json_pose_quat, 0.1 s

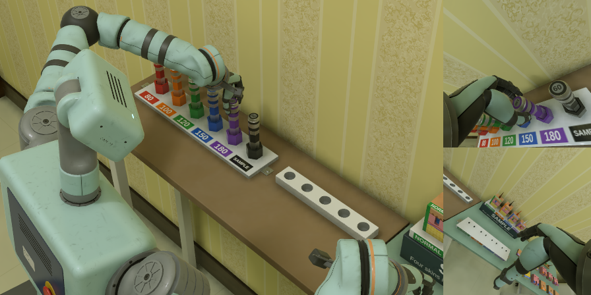R 317 -471 329, 0 0 -100, 100 0 0, 81, tips 13 -10 103, 18 89 104, 3 90 105. L 537 268 126, 0 -1 -100, -85 -52 1, 32, tips 13 -17 105, 20 -62 106, 5 -61 105. Base. Camera -212 -875 1237, 39 63 -67, 82 -57 -5
{"right": {"position": [0.317, -0.471, 0.329], "rotation": [0.001, -0.707, -0.708, 0.000], "gripper": 0.081, "thumb": [0.013, -0.010, 0.103], "index": [0.018, 0.089, 0.104], "middle": [0.003, 0.090, 0.105]}, "left": {"position": [0.537, 0.268, 0.126], "rotation": [0.005, 0.872, -0.490, 0.002], "gripper": 0.032, "thumb": [0.013, -0.017, 0.105], "index": [0.020, -0.062, 0.106], "middle": [0.005, -0.061, 0.105]}, "base": [0.000, 0.000, 0.000]}

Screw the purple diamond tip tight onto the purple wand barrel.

{"left": {"position": [0.538, 0.268, 0.126], "rotation": [0.000, 0.954, -0.301, 0.000], "thumb": [0.013, -0.016, 0.105], "middle": [0.005, -0.062, 0.105]}}
